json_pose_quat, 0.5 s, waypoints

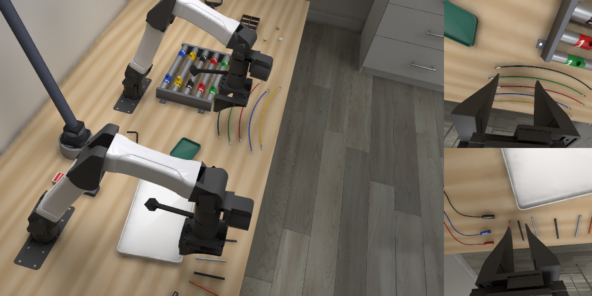R 425 -282 900, 0 -3 -100, -6 100 -3, 28. L 370 256 900, -2 -1 -100, -4 100 -1, 68. Camera 548 -837 1864, -9 68 -73, 96 25 11
{"right": {"position": [0.425, -0.282, 0.900], "rotation": [0.002, -0.028, 0.999, -0.015], "gripper": 0.028}, "left": {"position": [0.370, 0.256, 0.900], "rotation": [0.009, 0.018, -1.000, 0.004], "gripper": 0.068}}

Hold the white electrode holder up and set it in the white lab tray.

{"right": {"position": [0.486, -0.246, 0.857], "rotation": [0.064, -0.092, 0.994, -0.012]}, "left": {"position": [0.307, 0.152, 0.885], "rotation": [0.029, 0.012, -1.000, 0.001], "gripper": 0.057}}
